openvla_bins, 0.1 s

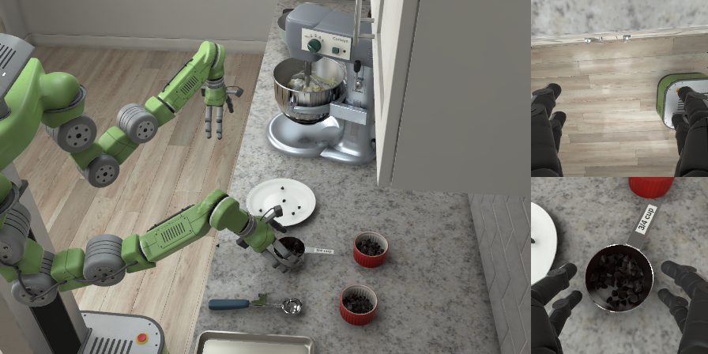R 50 185 1447, 62 44 65, 32 61 -72, 95, tips 19 -56 147, 18 55 147, -18 55 146, -18 -55 147. L -152 -186 1895, 6 74 67, -21 66 -72, 126, tips 18 74 147, 18 -74 147, -18 -74 147, -18 74 147. Camera 1136, -3 -75 -66

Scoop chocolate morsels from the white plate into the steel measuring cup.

125 121 121 128 128 128 192 128 128 128 128 128 128 128 128 128 128 128 128 128 128 128 128 128 128 255 128 128 128 128 128 128 128 128 128 128 128 128
